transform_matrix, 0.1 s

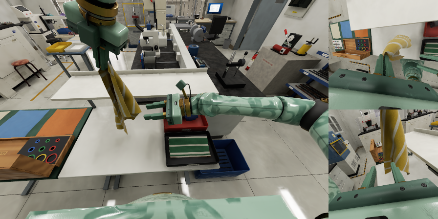R 384 41 377, 9 97 -23, 100 -10 -1, 41. L 430 160 540, 19 39 -90, -24 -87 -42, 3. Base. Head -3 48. Camera 112 -4 687, 67 -3 -74, -5 -100 0
right matrix: 0.035 0.995 0.093 0.384 0.229 -0.099 0.969 0.041 0.973 -0.013 -0.231 0.377; gripper: 0.041
left matrix: 0.953 -0.236 0.188 0.430 -0.293 -0.875 0.386 0.160 0.073 -0.423 -0.903 0.540; gripper: 0.003
base: 0.000 0.000 0.000
head: -0.051 0.836

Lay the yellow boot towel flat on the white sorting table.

right matrix: 0.035 0.995 0.092 0.385 0.220 -0.098 0.970 0.054 0.975 -0.013 -0.223 0.371; gripper: 0.038
left gripper: 0.006
head: -0.054 0.838
